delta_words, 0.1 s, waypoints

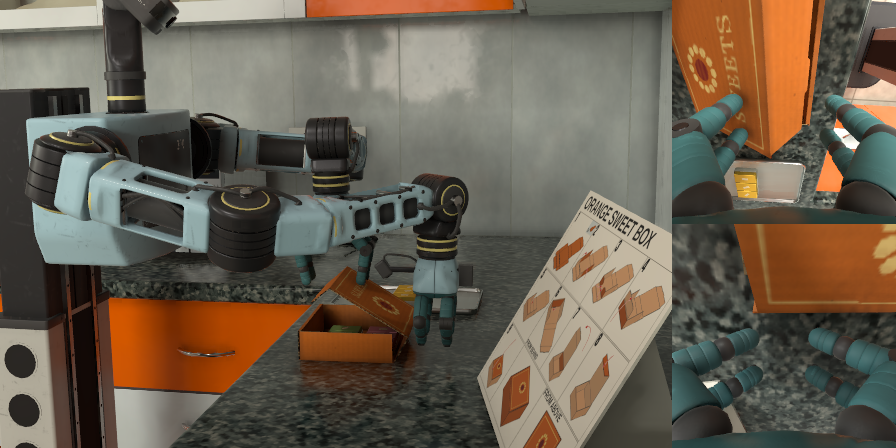R 139 398 1281, -2 100 0, 18 0 98, 37, tips 19 -26 111, 19 27 111, -19 27 111, -19 -27 111. L -8 317 1409, 2 100 0, -98 2 19, 72, tips 19 44 131, 19 -45 131, -19 -45 131, -19 44 131. Base. Camera 1283, 0 16 99, 100 2 0

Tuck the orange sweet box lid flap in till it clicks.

R left 24 down 8 away 14 tipaway 1 tipright 1 open 1t500500500i500500500m500501500r500499500 L left 14 down 4 tipleft 2 close 1i500500500m500500500 B500500500
